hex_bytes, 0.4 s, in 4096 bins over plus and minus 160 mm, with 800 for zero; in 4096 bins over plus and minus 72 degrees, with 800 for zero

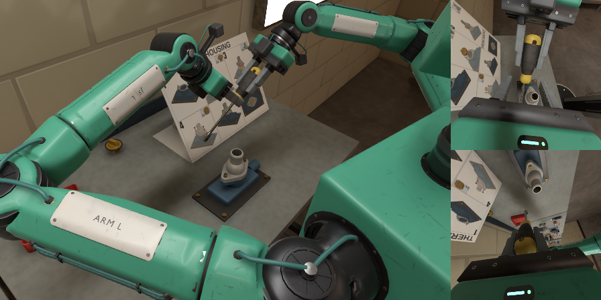R 79 431 718, -58 71 -40, 55 -1 -83, 33. L 38 442 688, 58 70 41, 57 1 -82, 60. Base. Camera 738, 4 67 74, 100 -6 0

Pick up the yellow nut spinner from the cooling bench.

75A89379889A91DC05FF05F39195958107467C3751800800800
